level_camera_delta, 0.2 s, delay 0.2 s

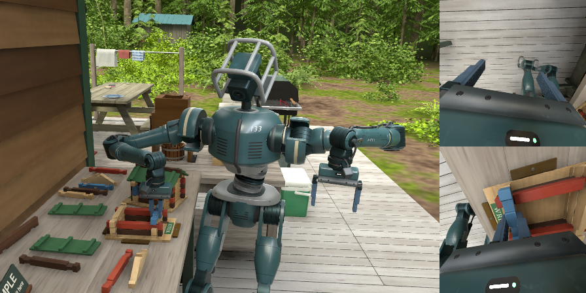R -210 644 1254, 1 100 0, -100 1 3, 18. L 364 484 1048, 0 100 0, -96 0 28, 110. Base. Camera 722, 1 29 96, 100 -4 0

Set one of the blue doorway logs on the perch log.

R500512500500500500482 L500500500 B500500500
